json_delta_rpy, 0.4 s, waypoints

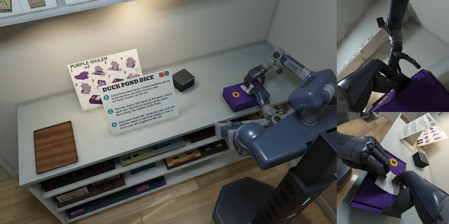R 544 -177 95, -1 -11 -99, 19 98 -11, 79, tips 15 -1 124, 20 93 126, 4 93 125, -13 95 122, -27 96 107. L 490 -138 105, 90 3 -43, -43 6 -90, 0, tips 16 -40 124, 22 -54 125, 5 -54 125, -12 -48 121, -28 -52 109. Base. Camera -387 746 1290, 60 -22 -77, -36 -93 -1

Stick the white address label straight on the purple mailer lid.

{"right": {"position": {"x": -0.8, "y": -1.2, "z": -8.7}, "rotation": {"roll": -1.8, "pitch": 0.7, "yaw": 0.1}, "grip": 0.85, "thumb": {"thumb_x": 0.1, "thumb_y": 0.0, "thumb_z": 0.0}, "index": {"index_x": 3.0, "index_y": 3.0, "index_z": -1.0}, "middle": {"middle_x": -0.9, "middle_y": 2.5, "middle_z": 0.6}, "ring": {"ring_x": 0.0, "ring_y": -0.1, "ring_z": 0.0}, "little": {"little_x": -0.1, "little_y": 0.0, "little_z": 0.1}}, "left": {"position": {"x": 0.3, "y": -0.3, "z": 3.3}, "grip": 0.17, "thumb": {"thumb_x": -0.1, "thumb_y": 10.9, "thumb_z": -0.7}, "index": {"index_x": 0.4, "index_y": -7.2, "index_z": 0.0}, "middle": {"middle_x": 0.0, "middle_y": -7.3, "middle_z": 0.2}, "ring": {"ring_x": 0.0, "ring_y": -10.6, "ring_z": 0.0}, "little": {"little_x": 0.0, "little_y": -12.5, "little_z": 0.0}}, "base": {"forward": -0.1, "left": -0.1, "turn_left": 0.0}}
